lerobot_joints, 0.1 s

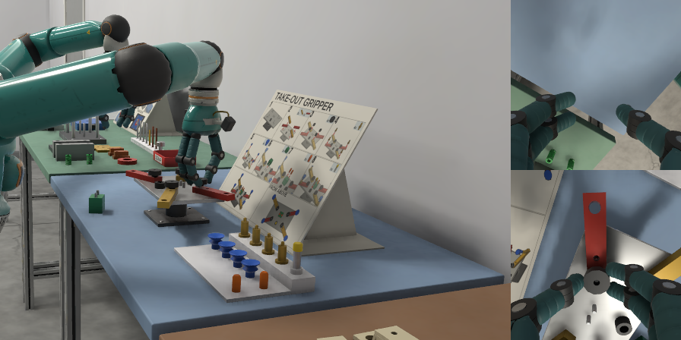R joints 128 58 -80 94 107 -92 -150, 526 -110 950, 0 0 -100, -83 -56 0, 21, tips 0 -20 146, 12 18 147, -12 18 147. L joints 134 104 -81 121 -64 101 -94, 392 335 1004, 0 0 -100, -78 -63 0, 41, tips 0 30 145, 12 -29 146, -12 -29 146. Torso joints 366. Base. Camera 250 -1367 1217, 29 94 -19, 96 -29 5
{"right_j1.pos": 128.1, "right_j2.pos": 58.5, "right_j3.pos": -80.5, "right_j4.pos": 94.3, "right_j5.pos": 106.8, "right_j6.pos": -92.0, "right_j7.pos": -149.7, "right_grip.pos": 17, "right_thumb_x.pos": 0.0, "right_thumb_y.pos": -20.2, "right_thumb_z.pos": 145.6, "right_index_x.pos": 11.5, "right_index_y.pos": 18.3, "right_index_z.pos": 147.0, "right_middle_x.pos": -11.5, "right_middle_y.pos": 17.8, "right_middle_z.pos": 146.9, "left_j1.pos": 134.0, "left_j2.pos": 104.5, "left_j3.pos": -81.2, "left_j4.pos": 120.6, "left_j5.pos": -64.3, "left_j6.pos": 100.8, "left_j7.pos": -93.9, "left_grip.pos": 33, "left_thumb_x.pos": 0.0, "left_thumb_y.pos": 29.8, "left_thumb_z.pos": 145.3, "left_index_x.pos": 11.5, "left_index_y.pos": -28.8, "left_index_z.pos": 146.2, "left_middle_x.pos": -11.5, "left_middle_y.pos": -28.5, "left_middle_z.pos": 146.4, "t1.pos": 365.9, "forward.pos": 0.0, "left.pos": 0.0, "turn_left.pos": 0.0}

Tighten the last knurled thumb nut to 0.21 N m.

{"right_j1.pos": 128.3, "right_j2.pos": 58.5, "right_j3.pos": -80.9, "right_j4.pos": 94.1, "right_j5.pos": 106.9, "right_j6.pos": -91.8, "right_j7.pos": -138.0, "right_grip.pos": 5, "right_thumb_x.pos": 0.0, "right_thumb_y.pos": -16.2, "right_thumb_z.pos": 144.6, "right_index_x.pos": 11.5, "right_index_y.pos": 14.3, "right_index_z.pos": 146.0, "right_middle_x.pos": -11.5, "right_middle_y.pos": 14.8, "right_middle_z.pos": 145.9, "left_j1.pos": 134.0, "left_j2.pos": 104.4, "left_j3.pos": -81.2, "left_j4.pos": 120.5, "left_j5.pos": -64.3, "left_j6.pos": 100.8, "left_j7.pos": -94.0, "left_grip.pos": 33, "left_thumb_x.pos": 0.0, "left_thumb_y.pos": 29.3, "left_thumb_z.pos": 145.8, "left_index_x.pos": 11.5, "left_index_y.pos": -29.0, "left_index_z.pos": 146.2, "left_middle_x.pos": -11.5, "left_middle_y.pos": -27.9, "left_middle_z.pos": 146.7, "t1.pos": 366.0, "forward.pos": 0.0, "left.pos": 0.0, "turn_left.pos": 0.0}
